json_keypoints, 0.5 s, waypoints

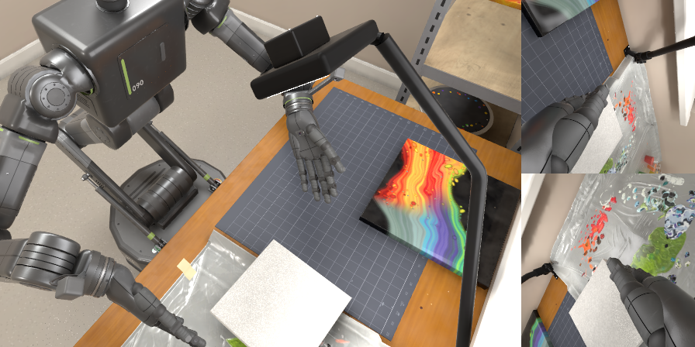R 533 -329 210, 47 86 -20, 58 -47 -66, 29, tips 56 104 74, 26 142 100, 4 155 100, -18 145 98, -40 123 85. L 562 -39 221, 28 -95 15, -64 -7 76, 28, tips 56 -104 74, 26 -141 101, 4 -153 102, -18 -145 98, -40 -122 85. Camera 730 -444 810, -32 48 -81, 82 57 1
{"right": {"points": [476.3, -432.9, 233.6, 518.1, -317.9, 226.6, 547.0, -341.0, 193.8], "thumb": [55.9, 104.0, 74.1], "index": [26.2, 141.5, 99.6], "middle": [4.3, 155.2, 100.3], "ring": [-17.6, 144.6, 97.7], "little": [-39.9, 122.8, 85.2]}, "left": {"points": [528.3, 74.5, 203.2, 546.9, -40.9, 239.5, 577.9, -37.4, 202.6], "thumb": [55.5, -103.6, 74.3], "index": [26.2, -140.6, 100.6], "middle": [4.4, -153.3, 102.0], "ring": [-17.7, -144.8, 97.6], "little": [-39.5, -122.4, 84.9]}}

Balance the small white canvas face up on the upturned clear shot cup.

{"done": true}
